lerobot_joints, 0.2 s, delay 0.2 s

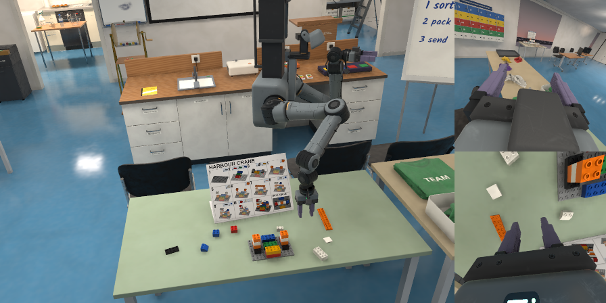R joints 105 13 112 112 61 4 34, 257 -584 881, 0 0 -100, -93 -37 0, 43. L joints 57 2 -18 132 4 -96 13, 518 127 1421, 99 -15 2, -15 -99 3, 94. Torso joints 385. Base. Camera 351 -1975 2014, -27 82 -50, 96 28 -6
{"right_j1.pos": 105.2, "right_j2.pos": 13.3, "right_j3.pos": 111.9, "right_j4.pos": 112.5, "right_j5.pos": 61.2, "right_j6.pos": 4.1, "right_j7.pos": 34.2, "right_grip.pos": 46, "left_j1.pos": 57.0, "left_j2.pos": 2.2, "left_j3.pos": -17.7, "left_j4.pos": 131.8, "left_j5.pos": 4.4, "left_j6.pos": -96.2, "left_j7.pos": 13.1, "left_grip.pos": 100, "t1.pos": 385.5, "forward.pos": 0.0, "left.pos": 0.0, "turn_left.pos": 0.0}

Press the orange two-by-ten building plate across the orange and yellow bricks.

{"right_j1.pos": 103.9, "right_j2.pos": 1.2, "right_j3.pos": 120.2, "right_j4.pos": 115.4, "right_j5.pos": 56.9, "right_j6.pos": 0.3, "right_j7.pos": 46.2, "right_grip.pos": 46, "left_j1.pos": 57.0, "left_j2.pos": 2.1, "left_j3.pos": -17.6, "left_j4.pos": 131.8, "left_j5.pos": 4.4, "left_j6.pos": -96.2, "left_j7.pos": 13.0, "left_grip.pos": 100, "t1.pos": 385.4, "forward.pos": -0.2, "left.pos": 0.0, "turn_left.pos": 0.0}
